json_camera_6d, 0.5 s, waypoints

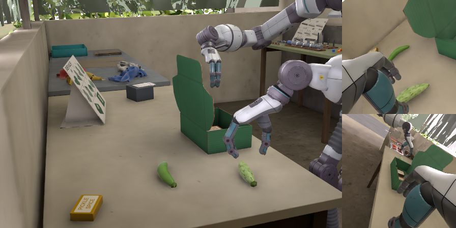R 201 -144 1743, 2 99 10, -2 10 -99, 68, tips 22 13 153, 30 102 155, 6 102 155. L 229 104 1113, 3 96 28, 100 -4 3, 62, tips 21 -17 153, 30 -100 154, 6 -100 155. Base. Camera 1285, -3 -96 -28
{"right": {"position": [0.201, -0.144, 1.743], "rotation": [1.000, -0.019, -0.021, -0.018, 0.105, -0.994], "gripper": 0.068, "thumb": [0.022, 0.013, 0.153], "index": [0.030, 0.102, 0.155], "middle": [0.006, 0.102, 0.155]}, "left": {"position": [0.229, 0.104, 1.113], "rotation": [-0.037, -0.275, 0.961, 0.999, -0.039, 0.027], "gripper": 0.062, "thumb": [0.021, -0.017, 0.153], "index": [0.030, -0.100, 0.154], "middle": [0.006, -0.100, 0.155]}, "base": [0.000, 0.000, 0.000]}

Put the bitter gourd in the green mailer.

{"right": {"position": [0.201, -0.143, 1.743], "rotation": [1.000, -0.020, -0.020, -0.018, 0.105, -0.994], "gripper": 0.068, "thumb": [0.022, 0.013, 0.154], "index": [0.030, 0.102, 0.155], "middle": [0.006, 0.103, 0.154]}, "left": {"position": [0.222, 0.145, 1.128], "rotation": [0.007, -0.276, 0.961, 1.000, -0.027, -0.015], "gripper": 0.063, "thumb": [0.021, -0.017, 0.153], "index": [0.030, -0.099, 0.154], "middle": [0.006, -0.100, 0.155]}, "base": [0.000, 0.000, 0.000]}
